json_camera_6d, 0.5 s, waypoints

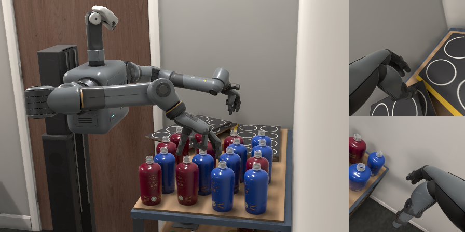R 72 111 1433, 3 96 29, 98 3 -21, 96, tips 17 -13 122, 29 106 123, 6 107 125, -13 40 67. L 297 -28 2389, 4 95 30, -52 27 -81, 41, tips 17 -18 124, 26 -75 124, 6 -75 124, -13 -40 67. Base. Camera 803, -3 -96 -29
{"right": {"position": [0.072, 0.111, 1.433], "rotation": [0.213, -0.288, 0.934, 0.977, 0.032, -0.213], "gripper": 0.096, "thumb": [0.017, -0.013, 0.122], "index": [0.029, 0.106, 0.123], "middle": [0.006, 0.107, 0.125], "ring": [-0.013, 0.040, 0.067]}, "left": {"position": [0.297, -0.028, 2.389], "rotation": [0.853, 0.127, -0.506, -0.520, 0.274, -0.809], "gripper": 0.041, "thumb": [0.017, -0.018, 0.124], "index": [0.026, -0.075, 0.124], "middle": [0.006, -0.075, 0.124], "ring": [-0.013, -0.040, 0.067]}, "base": [0.000, 0.000, 0.000]}

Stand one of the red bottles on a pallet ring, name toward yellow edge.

{"right": {"position": [0.073, 0.111, 1.433], "rotation": [0.213, -0.288, 0.934, 0.977, 0.032, -0.213], "gripper": 0.092, "thumb": [0.017, -0.006, 0.124], "index": [0.028, 0.099, 0.124], "middle": [0.006, 0.099, 0.125], "ring": [-0.013, 0.040, 0.066]}, "left": {"position": [0.294, -0.032, 2.377], "rotation": [0.809, 0.148, -0.568, -0.586, 0.261, -0.767], "gripper": 0.041, "thumb": [0.017, -0.018, 0.124], "index": [0.026, -0.075, 0.124], "middle": [0.006, -0.075, 0.124], "ring": [-0.013, -0.040, 0.067]}, "base": [0.000, 0.000, 0.000]}
